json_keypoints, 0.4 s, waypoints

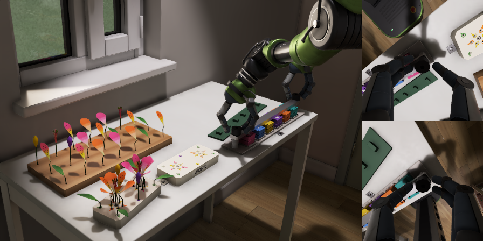R 387 -314 75, 0 -1 -100, -52 -85 1, 38, tips 0 -29 146, 12 27 147, -12 26 146. L 388 76 74, 0 -1 -100, 64 77 -1, 38, tips 0 29 145, 12 -26 147, -12 -27 147. Base. Camera -185 1027 608, 58 -70 -43, -76 -65 4
{"right": {"points": [386.9, -312.5, 194.9, 402.2, -288.7, 74.7, 371.7, -338.5, 75.2], "thumb": [0.0, -28.9, 145.7], "index": [11.5, 26.7, 146.6], "middle": [-11.5, 26.4, 146.4]}, "left": {"points": [388.4, 77.4, 193.7, 406.9, 98.6, 73.4, 369.3, 53.9, 74.0], "thumb": [0.0, 29.0, 145.3], "index": [11.5, -26.3, 146.7], "middle": [-11.5, -26.6, 146.5]}, "base": [0.0, 0.0, 0.000]}

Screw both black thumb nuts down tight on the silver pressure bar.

{"right": {"points": [388.0, -314.4, 195.3, 372.7, -289.6, 75.2, 403.4, -339.5, 75.3], "thumb": [0.0, -29.3, 145.3], "index": [11.5, 27.0, 146.7], "middle": [-11.5, 26.6, 146.5]}, "left": {"points": [388.0, 76.9, 195.2, 376.9, 103.5, 75.1, 399.3, 49.5, 75.3], "thumb": [0.0, 29.2, 145.2], "index": [11.5, -26.7, 146.8], "middle": [-11.5, -26.2, 146.4]}, "base": [0.5, -0.1, 0.000]}
